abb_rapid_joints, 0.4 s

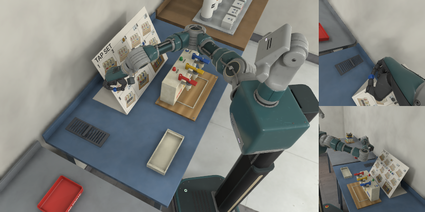R joints 39 71 -38 114 51 -73 49, 528 -329 1064, 0 0 -100, 98 -22 0, 5, tips 18 32 106, 18 60 108, 7 44 64, -10 41 58, -22 42 52. Torso joints 799. Base. Camera 516 486 2042, -14 -58 -80, -99 15 7
MoveAbsJ [39.5,71.3,-37.7,113.7,50.6,-73.5,49.0], vmax, fine, tool0;
g_MoveTo 4.6;
Set_thumb [18.1,32.5,106.4];
Set_index [18.2,59.6,108.4];
Set_middle [6.6,44.5,64.4];
Set_ring [-10.5,41.5,57.6];
Set_little [-22.0,41.6,52.3];
Set_torso [798.5];
Set_base [0.0,0.0,0.0];

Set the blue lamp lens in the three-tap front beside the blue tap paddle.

MoveAbsJ [39.4,71.2,-37.7,113.8,50.5,-73.5,49.1], vmax, fine, tool0;
g_MoveTo 0.0;
Set_thumb [17.6,34.5,105.3];
Set_index [19.2,53.6,105.4];
Set_middle [6.5,44.5,64.4];
Set_ring [-10.6,41.6,57.3];
Set_little [-21.6,41.6,52.4];
Set_base [26.7,-47.5,-11.5];
